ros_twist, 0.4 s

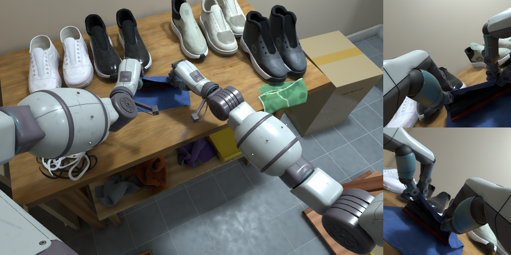R 795 -15 817, 69 21 -70, 69 12 71, 0, tips 21 47 155, 30 62 155, 6 60 154. L 839 95 836, 58 -27 -76, -71 29 -64, 0, tips 22 -48 154, 31 -63 155, 5 -59 154. Base. Camera 169 221 1495, 50 -25 -83, -43 -90 1

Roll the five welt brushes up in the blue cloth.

right_twist: {linear: {x: 0.018, y: 0.000, z: 0.018}, angular: {x: -0.01, y: 0.06, z: -0.07}}
right_gripper: {position: 0.000}
right_thumb: {thumb_x: 0.000, thumb_y: 0.004, thumb_z: -0.002}
right_index: {index_x: -0.002, index_y: -0.002, index_z: 0.000}
right_middle: {middle_x: 0.000, middle_y: 0.000, middle_z: 0.000}
left_twist: {linear: {x: 0.021, y: -0.006, z: 0.009}, angular: {x: 0.06, y: 0.12, z: -0.12}}
left_gripper: {position: 0.000}
left_thumb: {thumb_x: 0.000, thumb_y: 0.000, thumb_z: 0.000}
left_index: {index_x: 0.000, index_y: 0.000, index_z: 0.000}
left_middle: {middle_x: 0.000, middle_y: 0.000, middle_z: 0.000}
cmd_vel: {linear: {x: 0.000, y: 0.000}, angular: {z: 0.000}}
